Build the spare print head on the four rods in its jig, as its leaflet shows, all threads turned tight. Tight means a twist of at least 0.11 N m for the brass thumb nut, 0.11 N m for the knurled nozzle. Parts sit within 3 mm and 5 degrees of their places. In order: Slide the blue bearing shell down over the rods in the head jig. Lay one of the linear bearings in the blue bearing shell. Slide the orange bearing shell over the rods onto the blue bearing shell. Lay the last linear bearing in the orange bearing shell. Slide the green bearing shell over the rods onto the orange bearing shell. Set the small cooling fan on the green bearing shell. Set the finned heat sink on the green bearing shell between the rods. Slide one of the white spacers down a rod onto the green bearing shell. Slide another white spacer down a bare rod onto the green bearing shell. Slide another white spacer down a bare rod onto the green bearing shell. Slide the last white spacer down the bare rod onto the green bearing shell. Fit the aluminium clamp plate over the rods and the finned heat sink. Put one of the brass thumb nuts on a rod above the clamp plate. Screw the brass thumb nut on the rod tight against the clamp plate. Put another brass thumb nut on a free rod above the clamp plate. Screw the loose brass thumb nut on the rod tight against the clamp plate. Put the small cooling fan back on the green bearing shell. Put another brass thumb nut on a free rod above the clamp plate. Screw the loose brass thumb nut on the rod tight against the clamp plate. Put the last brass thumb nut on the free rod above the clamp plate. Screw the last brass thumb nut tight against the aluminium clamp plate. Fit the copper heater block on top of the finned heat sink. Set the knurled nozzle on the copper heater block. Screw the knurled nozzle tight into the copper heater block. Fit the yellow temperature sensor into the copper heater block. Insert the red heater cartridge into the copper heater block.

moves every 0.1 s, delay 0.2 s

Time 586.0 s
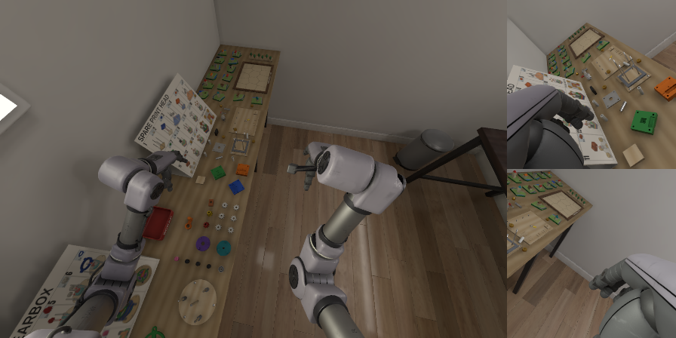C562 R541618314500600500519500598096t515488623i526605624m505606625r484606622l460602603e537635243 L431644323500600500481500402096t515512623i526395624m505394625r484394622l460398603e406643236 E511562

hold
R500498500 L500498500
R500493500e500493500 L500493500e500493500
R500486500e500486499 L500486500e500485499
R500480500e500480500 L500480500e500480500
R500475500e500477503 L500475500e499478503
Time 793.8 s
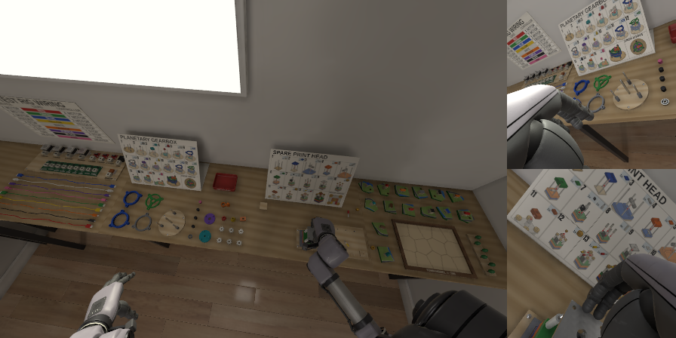C557 R566702302507600501515498599041t514514625i522569625m505571626r488543556l472540551e588639202 L404667246500600500546500411096t515512623i526395624m505394625r484394622l460398603e447643154 E472558

R500505500
R500504500
R500504500
R500504500
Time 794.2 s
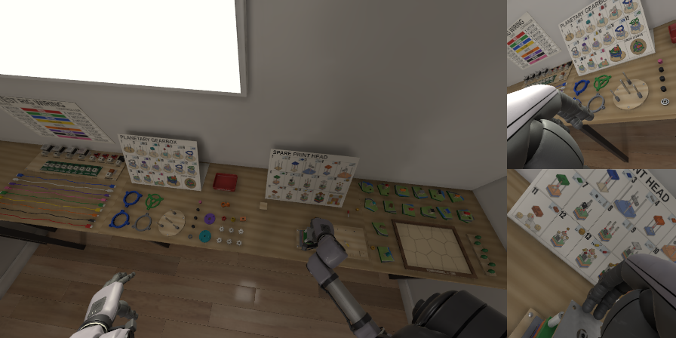C557 R566704302507600501515498599041t514514625i522569625m505571626r488543556l472540551e588639202 L404667246500600500546500411096t515512623i526395624m505394625r484394622l460398603e447643154 E472558

R500504500
R500504499
R500504499
R500505500
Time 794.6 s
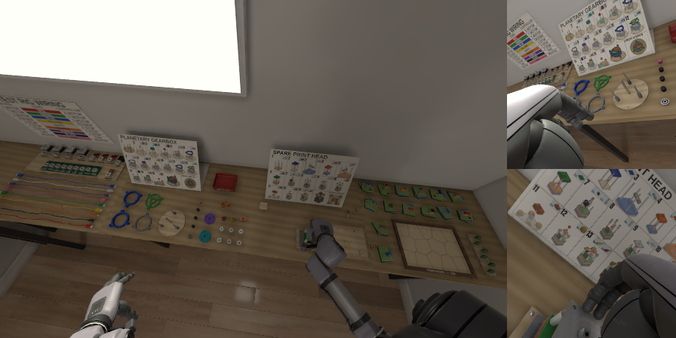C557 R566706302507600501515498599041t514514625i522569625m505571626r488543556l472540551e588639202 L404667246500600500546500411096t515512623i526395624m505394625r484394622l460398603e447643154 E472558

R500505501
R500504500
R500504500
R500504500
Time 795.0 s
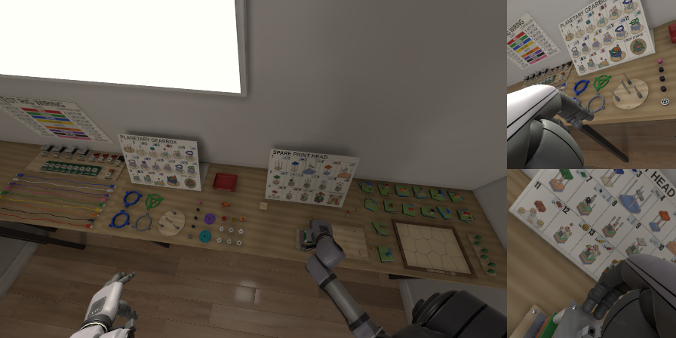C557 R566708301507600501515498599041t514514625i522569625m505571626r488543556l472540551e587640203 L404667246500600500546500411096t515512623i526395624m505394625r484394622l460398603e447643154 E472558

R500503500
R500503500
hold
hold
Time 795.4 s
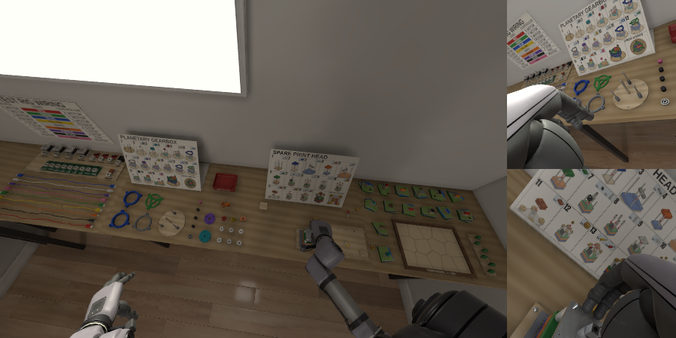C557 R566710301507600501515498599041t514514625i522569625m505571626r488543556l472540551e587640203 L404667246500600500546500411096t515512623i526395624m505394625r484394622l460398603e447643154 E472558

R500500500
hold
hold
hold
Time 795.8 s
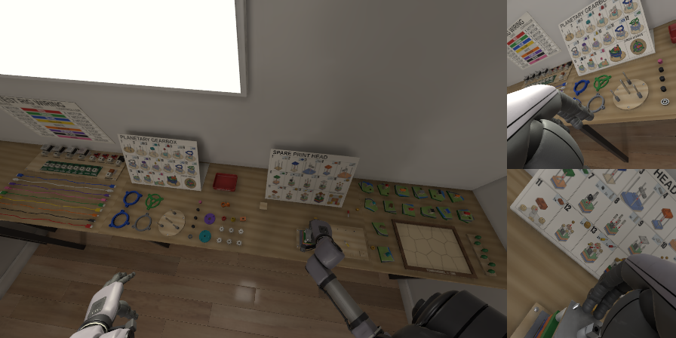C557 R566710301507600501515498599041t514514625i522569625m505572626r488543556l472540551e587640203 L404667246500600500546500411096t515512623i526395624m505394625r484394622l460398603e447643154 E472558

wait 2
Rt502516498i500496500m500493498
R500499500t502507499i500504501m500501499r500498504l500498503
R500498500t501496500i501514501m500511500r500499506l501498506
R500497501t501491500i502517500m500516500r500498508l500499506
R500494501t501489500r500499506l500499505
